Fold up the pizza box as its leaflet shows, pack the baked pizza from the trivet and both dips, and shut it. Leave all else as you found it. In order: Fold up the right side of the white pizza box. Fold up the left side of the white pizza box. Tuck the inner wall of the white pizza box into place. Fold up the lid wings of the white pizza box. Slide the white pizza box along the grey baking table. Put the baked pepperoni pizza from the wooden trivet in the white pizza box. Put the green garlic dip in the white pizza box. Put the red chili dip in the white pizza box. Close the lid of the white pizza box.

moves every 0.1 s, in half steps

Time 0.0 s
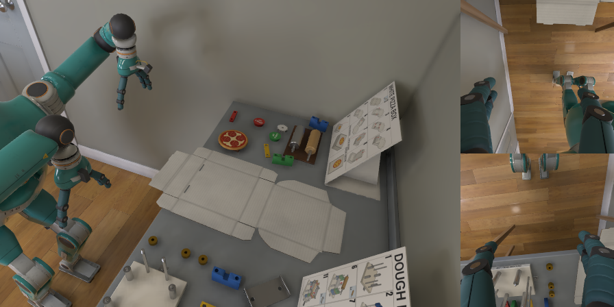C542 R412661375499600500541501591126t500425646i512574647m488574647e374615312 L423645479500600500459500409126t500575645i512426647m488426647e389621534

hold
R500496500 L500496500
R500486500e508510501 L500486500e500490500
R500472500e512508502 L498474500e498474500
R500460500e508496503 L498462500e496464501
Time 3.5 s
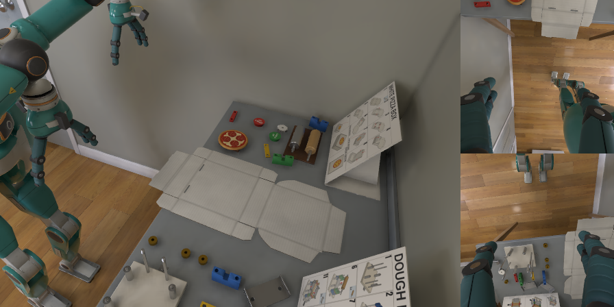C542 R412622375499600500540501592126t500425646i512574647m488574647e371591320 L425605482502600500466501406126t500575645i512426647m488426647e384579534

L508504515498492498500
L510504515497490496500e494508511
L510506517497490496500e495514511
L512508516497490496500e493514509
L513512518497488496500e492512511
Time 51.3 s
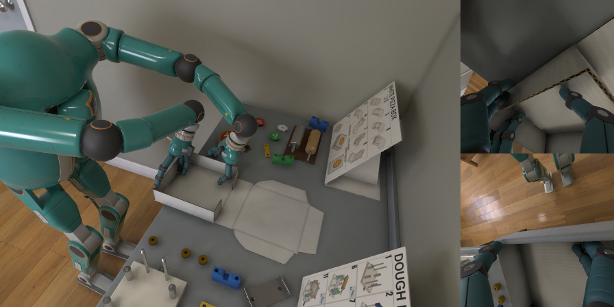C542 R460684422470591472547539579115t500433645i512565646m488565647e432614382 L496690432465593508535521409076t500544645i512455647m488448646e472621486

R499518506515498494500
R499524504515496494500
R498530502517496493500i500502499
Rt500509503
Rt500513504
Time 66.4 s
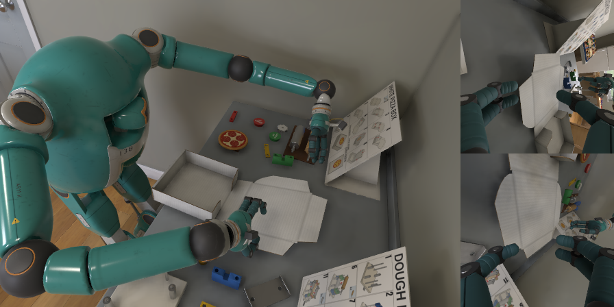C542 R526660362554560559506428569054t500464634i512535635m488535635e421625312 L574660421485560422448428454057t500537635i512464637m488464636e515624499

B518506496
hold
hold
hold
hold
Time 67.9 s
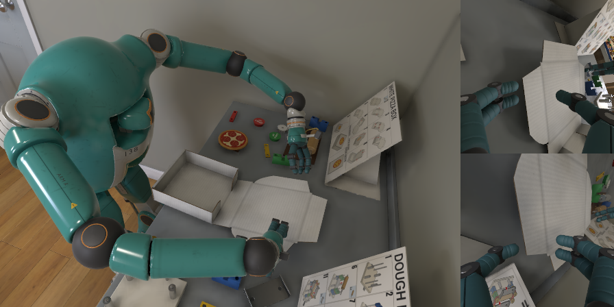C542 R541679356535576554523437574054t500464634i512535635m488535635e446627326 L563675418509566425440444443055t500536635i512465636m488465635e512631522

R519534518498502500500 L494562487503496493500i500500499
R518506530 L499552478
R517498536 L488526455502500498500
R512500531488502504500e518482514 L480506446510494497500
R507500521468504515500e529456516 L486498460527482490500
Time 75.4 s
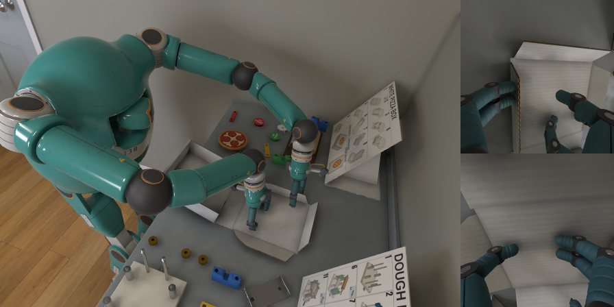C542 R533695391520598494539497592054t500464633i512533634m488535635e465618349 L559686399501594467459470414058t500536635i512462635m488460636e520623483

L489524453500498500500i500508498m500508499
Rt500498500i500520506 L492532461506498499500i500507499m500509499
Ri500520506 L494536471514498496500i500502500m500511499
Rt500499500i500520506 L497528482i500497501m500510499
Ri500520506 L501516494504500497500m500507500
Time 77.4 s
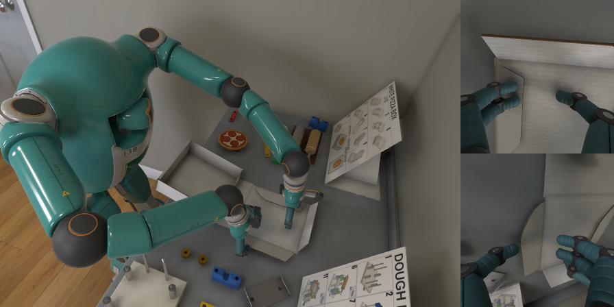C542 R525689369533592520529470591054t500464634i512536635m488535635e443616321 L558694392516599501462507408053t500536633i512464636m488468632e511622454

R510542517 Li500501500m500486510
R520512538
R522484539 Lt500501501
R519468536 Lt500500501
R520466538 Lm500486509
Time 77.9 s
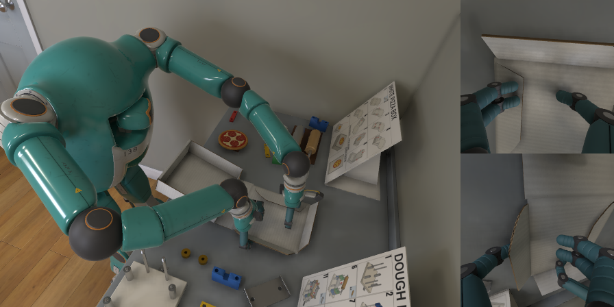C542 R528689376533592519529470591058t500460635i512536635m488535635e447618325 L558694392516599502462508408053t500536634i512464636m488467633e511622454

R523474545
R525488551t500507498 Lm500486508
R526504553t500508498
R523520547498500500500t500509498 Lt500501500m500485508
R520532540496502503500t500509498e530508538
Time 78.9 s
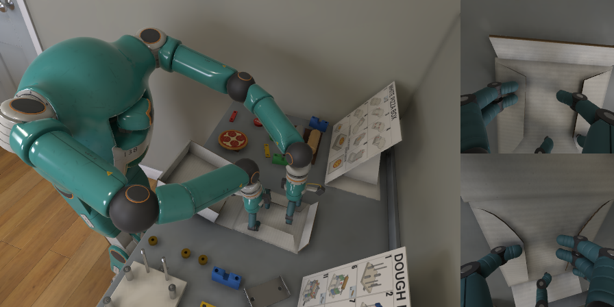C542 R534693391530595510533480592049t500470631i512536635m488535635e460619340 L558691394509599488461492408058t500537634i512464636m488459639e515622463

R494472487504498497500t500497504 L521440548458506514500t500499500
R485452464508498497500 L521418549469504509500m500498500
R476442447510498499500t500496502 L517412546482502505500m500509496
R476434449508498499500t500496501 L510410531m500511495
R484420462 L507408517m500509496
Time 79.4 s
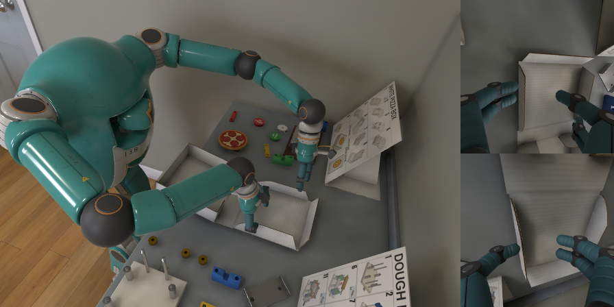C542 R530677381532593516531473591054t500465635i512536635m488535635e452613329 L562668404503595469459473413056t500536634i512464636m488462637e521614486

R491412479e483448480 L503420508500500502500t500501500m500504497
R494414489t500499499e490448489 L503442506t500501501
R497430494 L503470504t500501500
R499450496
R500474498
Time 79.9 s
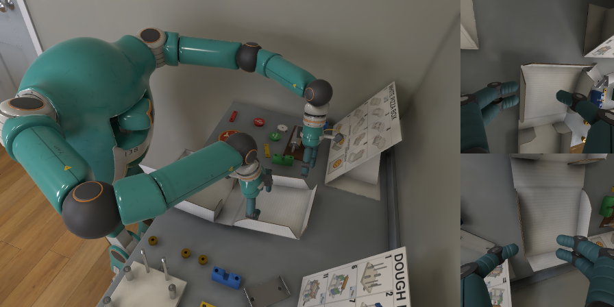C542 R529657378532593516531473591055t500464634i512536635m488535635e449601325 L563657405502595469460473413055t500537634i512464636m488464635e522607487

hold
R500504500
hold
R500502500
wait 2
L498506502
hold
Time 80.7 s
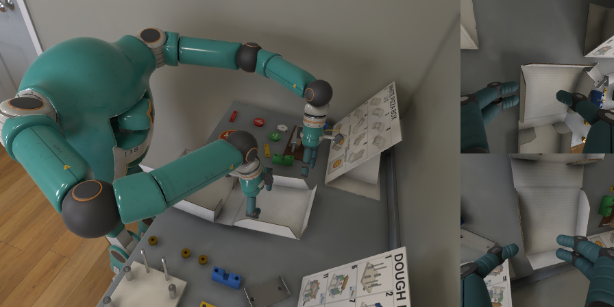C542 R529657378532593516531474591055t500463634i512536635m488535635e449600325 L563657405502595469460473413055t500537634i512464636m488464635e522608487

hold
hold
Lt500502501i500498500m500498501
Lt500517505i500483505m500483506
Lt500541504i500459505m500459506
Lt500555493i500444495m500444495
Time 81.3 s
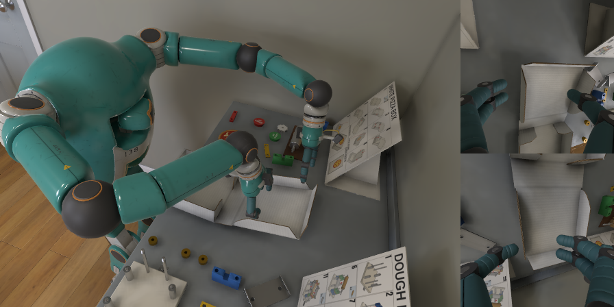C542 R529657378532593516531474591055t500463634i512536635m488535635e449601325 L563657405502595469460473413113t500565640i512436642m488436643e522608487

Lt500546486i500452487m500453487
hold
R500502500 Lt500510493m500488493
Lm500495497
hold
Rt500499502i500501501m500501502
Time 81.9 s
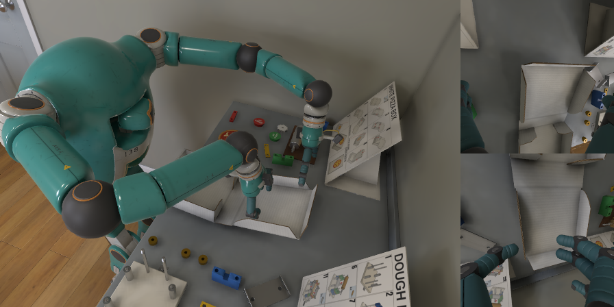C542 R529657378532593516531474591055t500463634i512536635m488536635e449601325 L563658405502595469460473413126t500601626i512398629m488397629e522608487

Rt500491507i500507506m500509507
Rt500478512i500522512m500522512
Rt500470510i500530510m500530510
Rt500473504i500527504m500526504
Rt500483500i500513501m500513501
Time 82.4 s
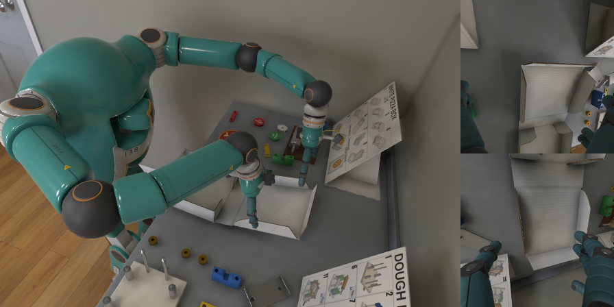C542 R529657378532593516531474591123t500429646i512570647m488570647e449601325 L563658405502595469460473413126t500601626i512398629m488397629e522608487

Ri500507499m500507499
Ri500503500
hold
R493502507
R477506525497500507500
R458510544494500511500 L500500500
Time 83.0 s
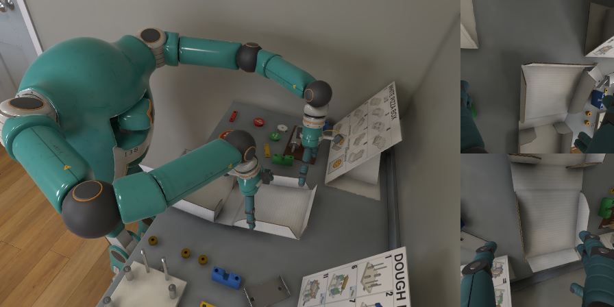C542 R527658380530594515531475592126t500425646i512574647m488574647e449600326 L563658405502595469460473413126t500601626i512398629m488397629e522608487

R443512565492502515500
R432514574491502520500e527486533
R428516579491502522500e532484540
R427516579491502522500
R425520580491502522500
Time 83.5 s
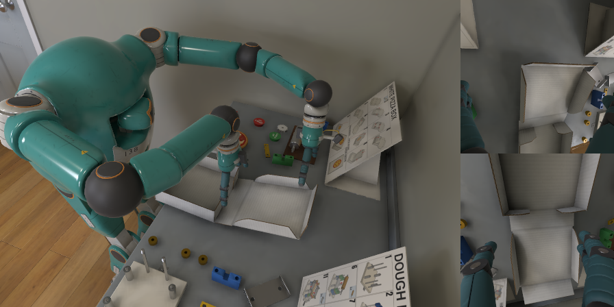C542 R510661398516598508536487592126t500425646i512574647m488574646e457598335 L563657405502595469460473413126t500601626i512398629m488397629e522608487

R430520575491502520500
R437536570490502518500
R451556553494500515500
R476580528e516540526
R493592509500500502500
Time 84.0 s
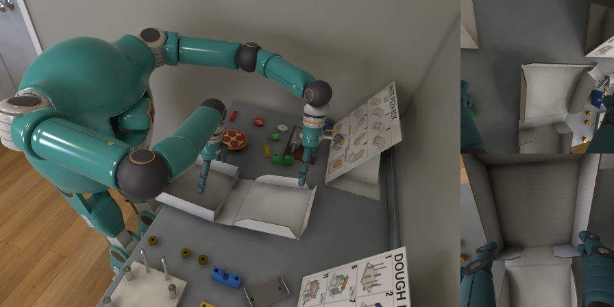C542 R494674415500600500538500593126t500425646i512574647m488574646e465603347 L563658405502595469460473413126t500601626i512398629m488397629e522608487

R498588500
R500576500
R500560500
R511542494
R532518485500498500500
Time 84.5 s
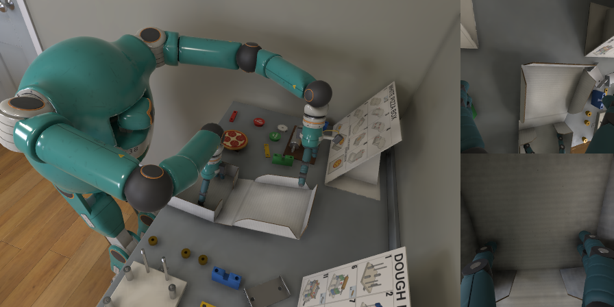C542 R494693415500600500538500593126t500424645i512574647m488574646e465614348 L563658405502595469460473413126t500601626i512398629m488397629e522608487

R549506477500496500500
R557506472500494500500
R557506472
R557506472500496500500t500502501
R545494477500496500500
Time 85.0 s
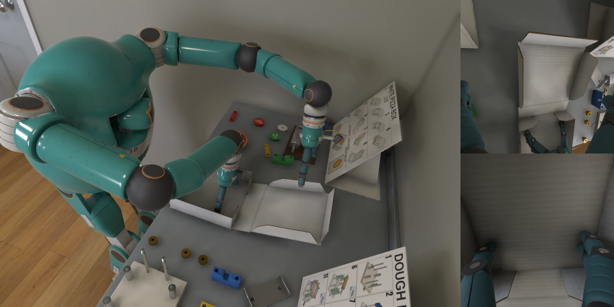C542 R508693409500600500534500594126t500424645i512574647m488574646e466615350 L563658405502595469460473413126t500601626i512398629m488397629e522608487

R526474486e502478500
R509448495500498498500t500501500
R502428500
R498420500t500499500
R500416500t500499500
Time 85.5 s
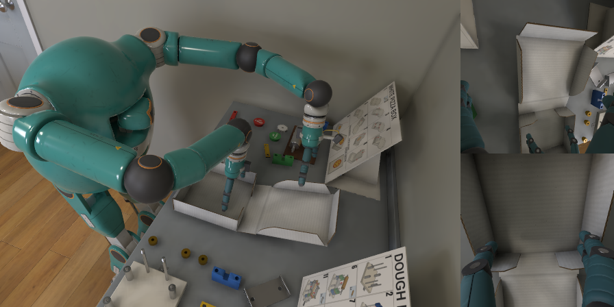C542 R511679407500600500533500594126t500425646i512574647m488574646e466606349 L563657405502595469460473413126t500601626i512398629m488397629e522608487

R500422500
R500438500
R500460500
Re500484500
hold
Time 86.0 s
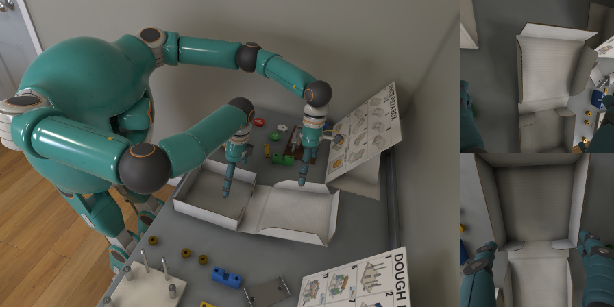C542 R511665407500600500533500594126t500425646i512574647m488574646e465599348 L563658405502595469460473413126t500601626i512398629m488397629e522608487

hold
R500498500
hold
hold
R498500500
R498498500
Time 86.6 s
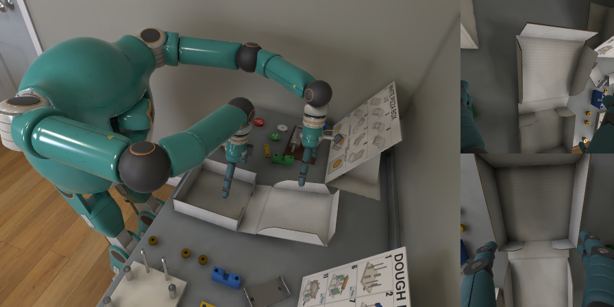C542 R511665407500600500533500594126t500425646i512574647m488574646e465598348 L563658405502595469460473413126t500601626i512398629m488397629e522608487

hold
hold
hold
R500474500 L484496512504500501500
R500446500t500504500i500496500m500495500 L464488529510500501500t500496504i500505503m500505503
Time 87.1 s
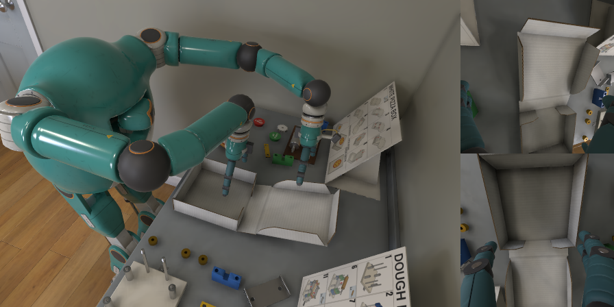C542 R511661407500600500533500594126t500425646i512574647m488574646e465597348 L561657407502596472460475412126t500601626i512399629m488398629e522608488

R497422492t500512500i500488500m500487500 L442480547514500500500t500488510i500513508m500514508
R491414479500502500500m500488500 L425478557518502501500t500488510i500513508
R478426449t500509499i500490499m500489500 L416476565521502503500t500488509i500512508m500512507
R468450416500504500500t500507499i500490499m500488500e450468432 L415476567521500503500t500489508i500511508m500512508
R459474395t500506500i500489500m500488500e436480418 L418476564521500503500t500499500i500502501m500502501
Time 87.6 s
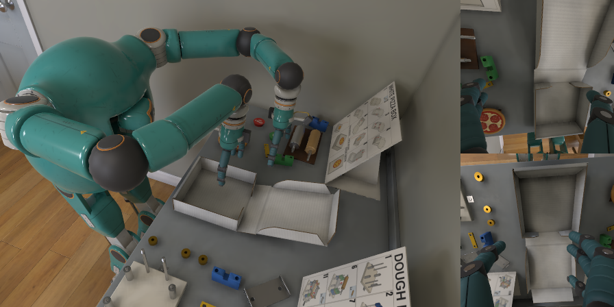C542 R506643394501600500535500594097t500441646i512556646m488554647e458588339 L540651425501599488460490409126t500585640i512416641m488416640e521602503

R456486389500506500500t500506500i500488500m500488500e428492417 L422478560521500503500t500491504i500509504m500508504
R454500387500506502500t500507500i500488500m500488500e424502420 L436482548517500504500t500497502i500504502m500503502
R456508387498506502500t500508500i500488500m500488500e421506427 L454486535512502502500t500500501m500501502
R456518389498504502500t500508500i500488500m500488500e420510435 L477494520t500501501m500500502
R461518396498504500500t500509500i500488500m500488500e419508445 Lt500497501i500502501m500502501
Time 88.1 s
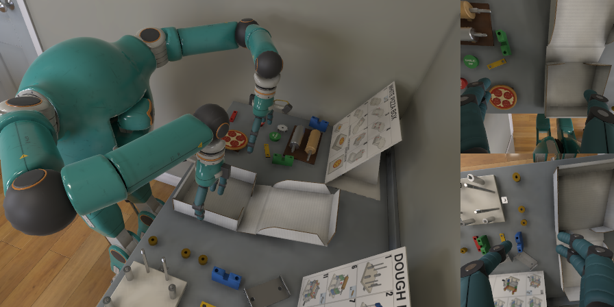C542 R493644364500600500539500592069t500451646i512538647m488536647e437588318 L528648435501600499459500409126t500583641i512420643m488418643e519597510

R468520418t500509500i500488500m500488500e436508461 L500502500502500502500t500485506i500511505m500512505
R477514441500502500500t500509500i500488500m500488500 Lt500499500i500499500m500501500
R488508469t500510500i500488500m500488500 Lt500504499i500497499m500498499
Rt500512500i500489500m500495500
Rt500512500i500495500m500495500
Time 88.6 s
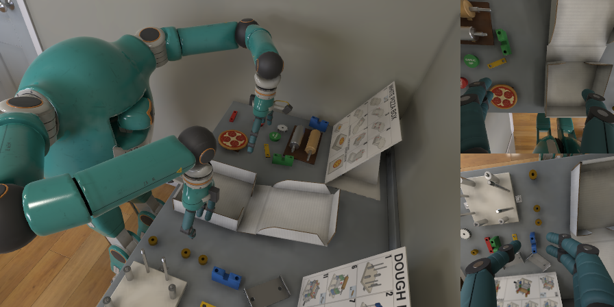C542 R489647353500600500540499591037t500467646i512521647m488522647e426589312 L528648435500600500459500409126t500581642i512421644m488421643e519597510

Rt500513500i500496500
Rt500503500i500499500m500498500
Rt500506498i500493498m500493498
Rt500504500i500499500m500499500 L500498500
Rt500506499i500497499m500497499 L500496500
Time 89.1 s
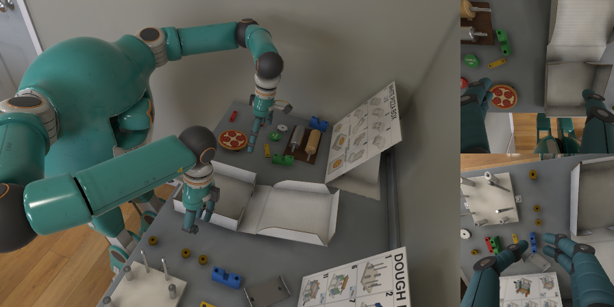C542 R489647353500600500540500591022t500478645i512517646m488517646e426589312 L528648435500600500459500409126t500581642i512421644m488421643e519597510

Rt500511497i500493498m500493498 L500496498
Rt500501500i500501500m500501500
Rt500499501i500504501m500504501
hold
B496498503
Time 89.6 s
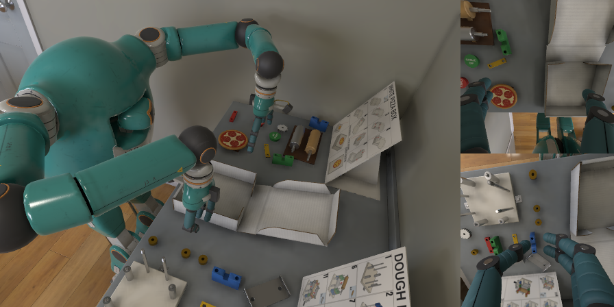C542 R489647353500600500540500591020t500481645i512518646m488518646e426589312 L528647435500600500459500409126t500581642i512421644m488421643e519597509

B485492510
L496498501 B472485518
B464481523
B466482522
B478488514
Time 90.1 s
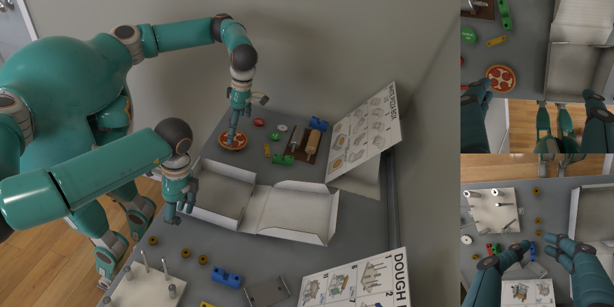C542 R477646358501600500534500594020t500481645i512518646m488518646e419589312 L510646442501600500465500406126t500581642i512421644m488421643e499596515

hold
hold
hold
hold
hold
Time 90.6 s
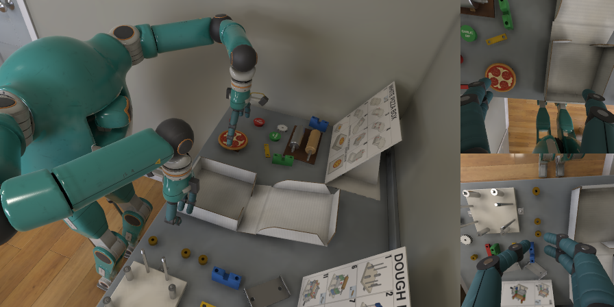C542 R478647358500600500534500594020t500481645i512518646m488518646e418589312 L511647442500600500465500406126t500581642i512421644m488421643e497597516

R498500498
hold
hold
hold
hold
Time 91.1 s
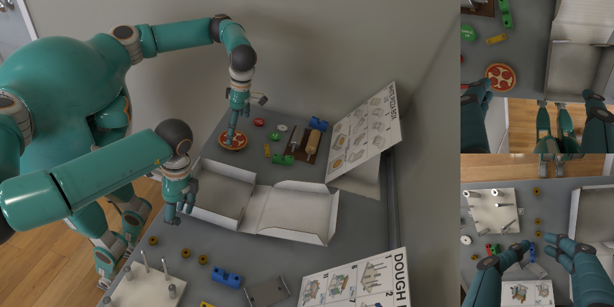C542 R478647358500600500534500594020t500481645i512518646m488518646e418589312 L511647442500600500465500406126t500581642i512421644m488421643e497597516

L501512518500498500500
L502528540500496500500
L501544563500494500500
L501552577500494500500
L500558587500494500500
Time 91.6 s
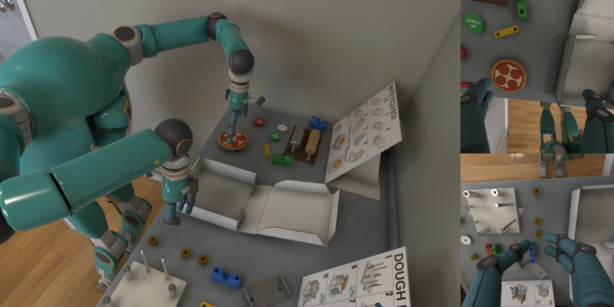C542 R478647358500600500534500594020t500481645i512518646m488518646e418589312 L511657456500600500469500405126t500581642i512421644m488421643e493599527

L501562591500492500500
L501560589502492498500
L501556581502494500500
L501544564500494500500
L501532546500496500500
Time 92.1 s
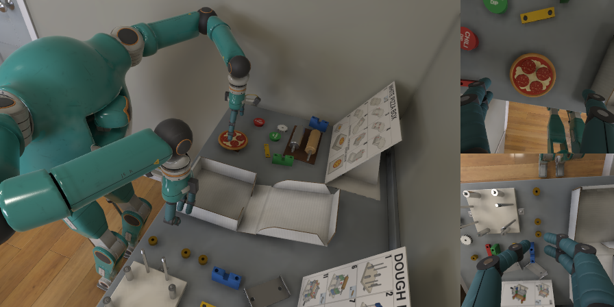C542 R478647358500600500534500594020t500481645i512518646m488518646e418589312 L512671476500600499476499403126t500581642i512421644m488421643e482601544

L499516524
hold
hold
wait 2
L502500500
R502500500
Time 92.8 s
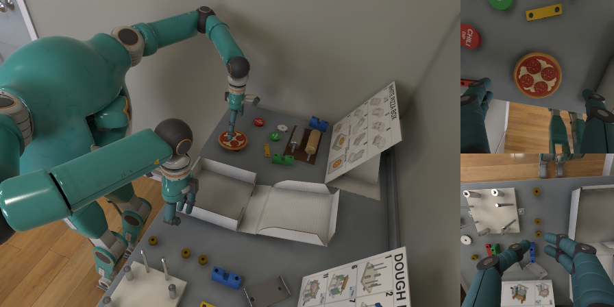C542 R478647358500600500534500594020t500481645i512518646m488518646e418589312 L512673478500600500476500403126t500581642i512421644m488421643e480601546

L502500500
hold
hold
hold
L500526500
L500552500
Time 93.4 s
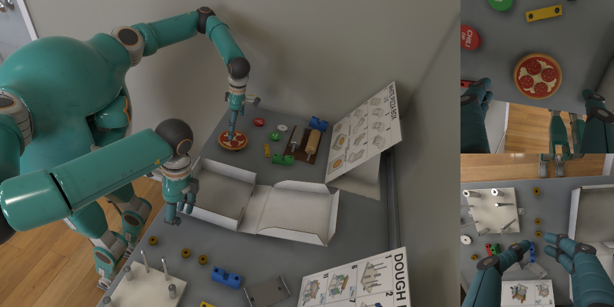C542 R478647358500600500534500594020t500481645i512518646m488518646e418589312 L512675478500600500476500403126t500581642i512421644m488421643e481602546

L498564500
L498558498e507520493
L498550500
L500540500
L500524500
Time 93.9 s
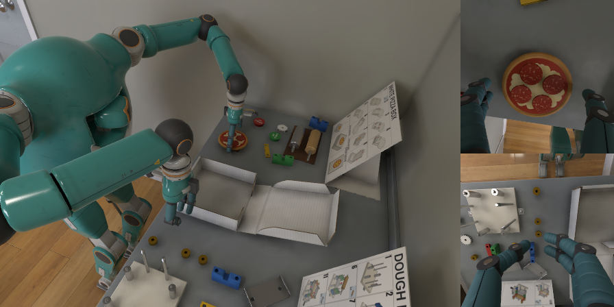C542 R478647358500600500534500594020t500481645i512518646m488518646e418589312 L511689478500600500476500403126t500581642i512421644m488421643e482608544

hold
L500500500
Lt500492503i500504502m500503502
Lt500491503i500505503m500504502
Lm500504503
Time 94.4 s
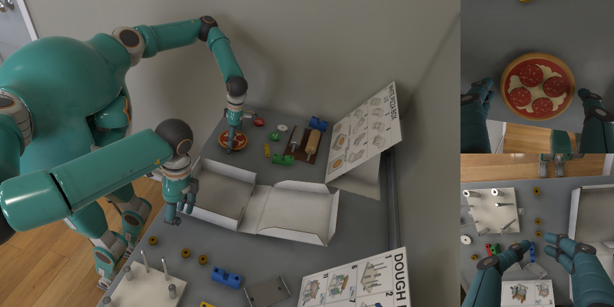C542 R478647358500600500534500594020t500481645i512518646m488518646e418589312 L511690478500600500476500403126t500574645i512424646m488423645e482608544

Lt500499501i500505502m500504502
Li500506501m500504502
Lt500500501m500506500
Lt500497500i500504500m500505500
Lt500495500i500504500m500504500
Lt500496500i500504500m500505500
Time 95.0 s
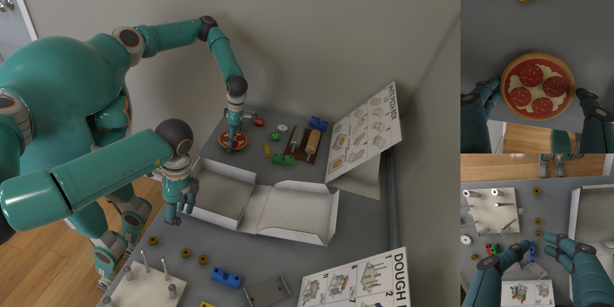C542 R478647358500600500534500594020t500481645i512518646m488518646e418589312 L511690478500600500476500403121t500570646i512433647m488432647e482608544

Lt500496500i500504500m500505500
Lt500496500i500504500m500505500
Lt500499500i500500499m500505500
Lt500498501i500501500m500502501
hold
Lt500495501i500503501m500502501
Lm500503500
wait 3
L500478500
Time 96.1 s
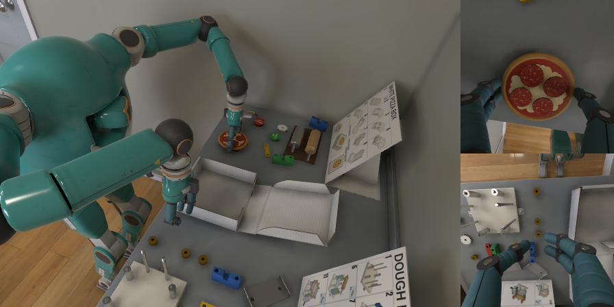C542 R478647358500600500534500594020t500481645i512518646m488518646e418589312 L511690478500600500476500403114t500567646i512436647m488437647e482608544

L500452500
L500432500
L497426496
L496424486
L492432471
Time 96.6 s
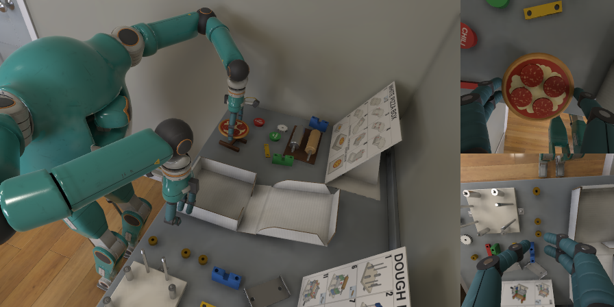C542 R478647358500600500534500594020t500481645i512518646m488518646e418589312 L511673477500600500476500403113t500567646i512437647m488437647e481601546

L484452446
L479470424e538502452
L475482413e544506439
R500500500 L474488407e545512431
L473494407498498500500i500502500m500503501e542516425
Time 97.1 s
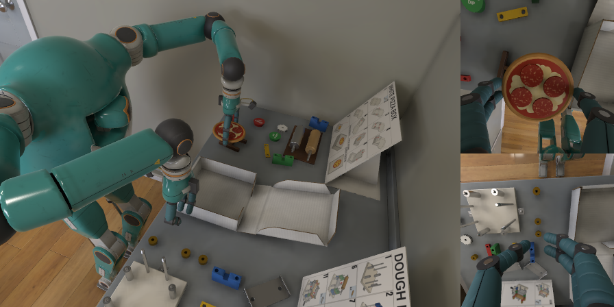C542 R478647358500600500534500594020t500481645i512518646m488518646e418589312 L506665460500600500476500403112t500566646i512437647m488437647e490602532

L473498407e538514424
L474504407
L475508409
L473512409
L473516409
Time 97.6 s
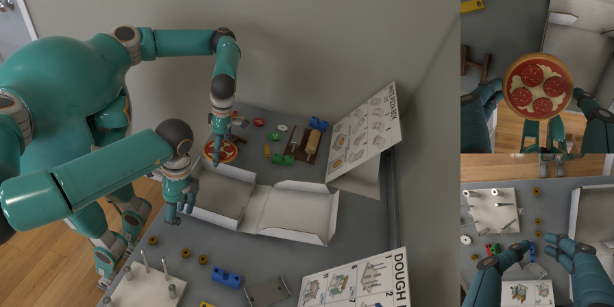C542 R478647358500600500534500594020t500481645i512518646m488518646e418589312 L498666433500600500476500403111t500566646i512438647m488438647e499607509

L475520411
L476520415
L480516428498500500500
L484512448
L492506473
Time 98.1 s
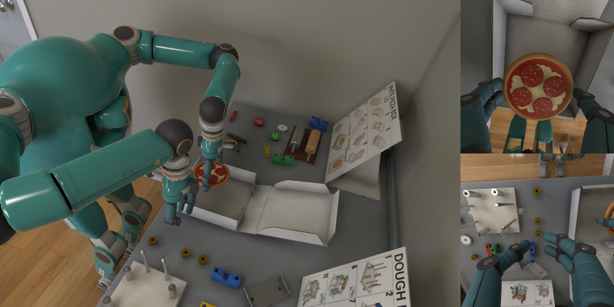C542 R478647358500600500534500594020t500481645i512518646m488518646e418589312 L492671414500600500476500403111t500566646i512438647m488438647e501611489

hold
hold
hold
hold
L500520500
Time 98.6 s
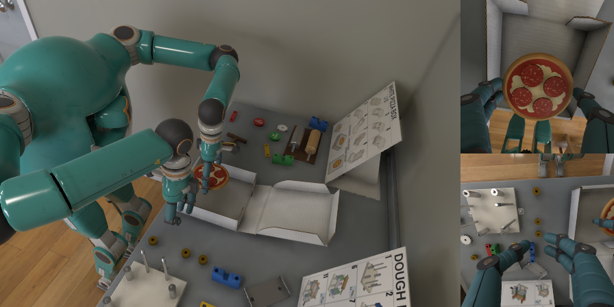C542 R478647358500600500534500594020t500481645i512518646m488518646e418589312 L491671412500600500476500403111t500566646i512438647m488438647e500612488

L500542500
L500558500
L500564500
L500558500t500497500
L500544500m500502500
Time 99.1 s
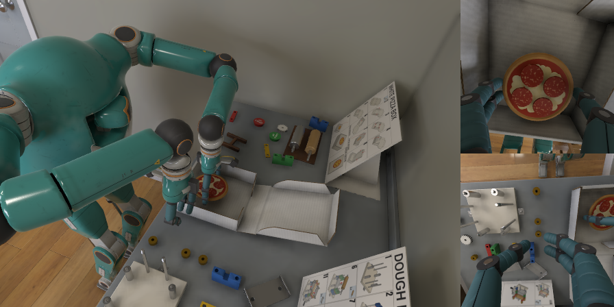C542 R478647358500600500534500594020t500481645i512518646m488518646e418589312 L491685412500600500477500403110t500565646i512438647m488438647e500619487

L500536500i500502500
L500532500t500498500
L500520500t500499500i500501500m500501500
Lt500501500i500499500m500499500
Lt500502500i500497500m500497500
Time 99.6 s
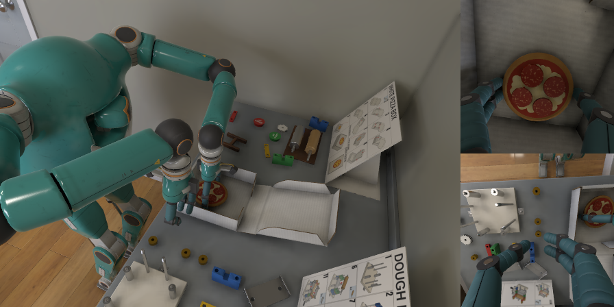C542 R478647358500600500534500594020t500481645i512518646m488518646e418589312 L491692412500600499477499403110t500566645i512438647m488438647e499623487

Lt500504500i500496500m500496500
Lt500505500i500495500m500495500
Lt500508500i500490500m500490500
Li500491499m500492499
Lm500495499
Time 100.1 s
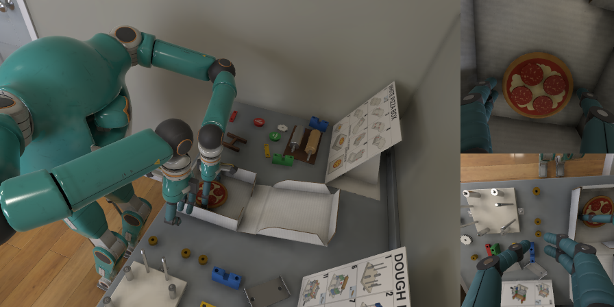C542 R478647358500600500534500594020t500481645i512518646m488518646e418589312 L491692412500600499476499403126t500575645i512426646m488427647e499623487

L500500500502500500500t500501500
hold
Lm500499500
hold
hold
L500474500
